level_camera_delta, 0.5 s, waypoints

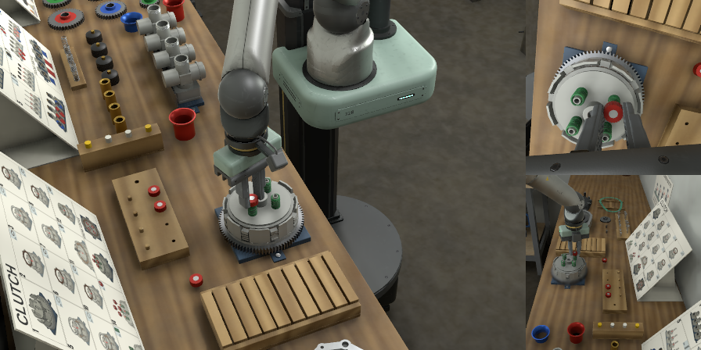R -63 914 927, 0 100 0, -77 0 -64, 21. Base. Camera 1024, -3 68 73, 100 5 0

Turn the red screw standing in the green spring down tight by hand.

R500501500500634500479 B500500500
